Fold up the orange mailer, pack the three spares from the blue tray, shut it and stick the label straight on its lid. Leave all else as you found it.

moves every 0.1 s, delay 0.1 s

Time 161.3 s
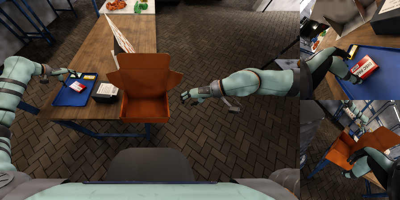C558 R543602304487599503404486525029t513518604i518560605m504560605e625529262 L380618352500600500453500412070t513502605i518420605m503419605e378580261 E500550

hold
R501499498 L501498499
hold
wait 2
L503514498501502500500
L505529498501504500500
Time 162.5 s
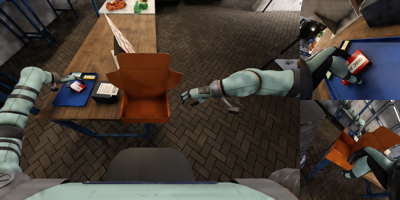C558 R543602304487599503404486525029t513518604i518560605m504560605e625529262 L381632351500600500449500414070t513502605i518420605m503419605e381586261 E500550

Lt500498500i500503500m500503500
Lt500496500i500505500m500505500
Li500505500m500505500
Lt500496500i500505500m500505500
Lt500496500i500505500m500505500
Li500505500m500505500
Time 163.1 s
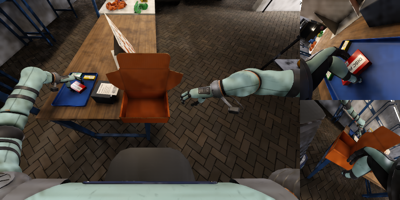C558 R543602304487599503404486525029t513518604i518560605m504560605e625529262 L381632352500600500450500414061t513498605i518425605m504425605e381587261 E500550

Lt500496500i500505500m500505500
Li500505500m500505500
Lt499500500i500501500m499500500
Lt500494500i500503500m500501500
Lt500488500i500506500m500502500
Lt501485499i500508499m500504499
L501496499
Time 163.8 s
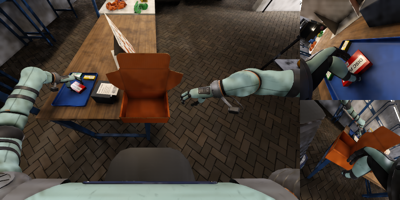C558 R543602304487599503404486525029t513518604i518560605m504560605e625529262 L381632352500600500450500414052t513495605i518430605m503429605e381587261 E500550

L501484499t501486499i500510499m500506499
L500469499
L500455499e493484503
L503448497500501500500
L514453488500504500500
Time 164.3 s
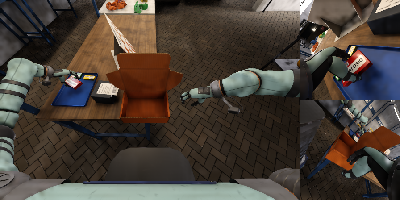C558 R543602304487599503404486525029t513518604i518560605m504560605e625529262 L381618352500600501449501414051t513494605i518431605m503430605e379582261 E500550

L526462479500507500500
L535477472499509500500
L541490467499511499500
R501498499 L543497465499512499500
L543498465499512499500
